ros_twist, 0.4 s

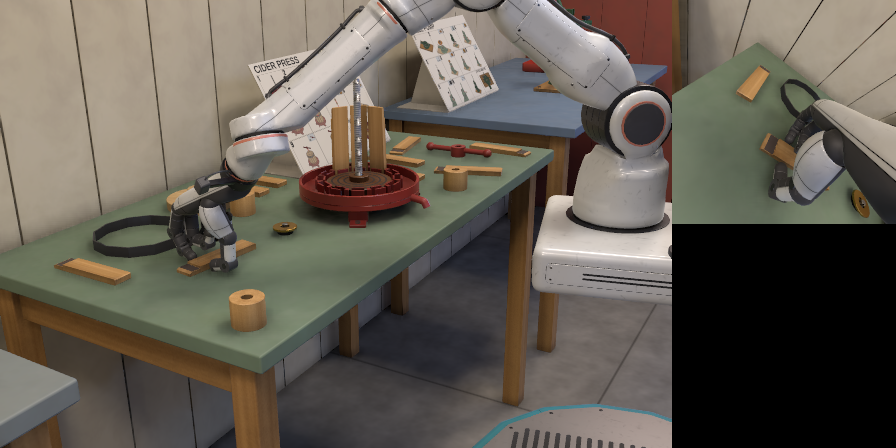R 748 238 757, 3 -1 -100, 93 -36 3, 24, tips 23 35 154, 24 98 156, 8 62 105, -14 57 94, -31 56 84. Base. Camera 92 1375 1302, 32 -89 -34, -95 -32 -3

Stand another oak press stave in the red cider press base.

twist: {linear: {x: 0.000, y: 0.000, z: 0.000}, angular: {x: 0.00, y: 0.00, z: 0.00}}
gripper: {position: 0.001}
thumb: {thumb_x: 0.000, thumb_y: -0.003, thumb_z: -0.003}
index: {index_x: 0.003, index_y: -0.009, index_z: -0.004}
middle: {middle_x: 0.001, middle_y: 0.000, middle_z: -0.004}
ring: {ring_x: 0.000, ring_y: 0.001, ring_z: -0.004}
little: {little_x: 0.001, little_y: 0.000, little_z: -0.002}
cmd_vel: {linear: {x: 0.000, y: 0.000}, angular: {z: 0.000}}
